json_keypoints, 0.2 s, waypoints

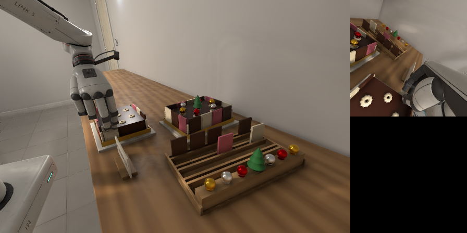R 384 145 884, 0 -2 -100, 19 -98 2, 2, tips 21 54 176, 34 77 178, 9 78 178, -15 61 79, -31 60 73. Camera 438 -406 1121, 27 87 -41, 94 -33 -6
{"arm": {"points": [384.1, 148.0, 1004.3, 381.9, 155.9, 884.1, 386.0, 134.7, 884.6], "thumb": [21.3, 54.5, 176.2], "index": [33.7, 77.3, 177.8], "middle": [9.0, 77.5, 177.8], "ring": [-14.7, 61.0, 79.4], "little": [-31.2, 59.7, 72.6]}}

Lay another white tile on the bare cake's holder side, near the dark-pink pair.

{"arm": {"points": [383.8, 147.8, 1001.8, 381.6, 155.1, 881.7, 385.5, 135.5, 882.1], "thumb": [21.3, 54.9, 176.2], "middle": [9.1, 77.5, 177.7], "ring": [-15.0, 61.6, 79.0], "little": [-30.5, 59.7, 72.7]}}
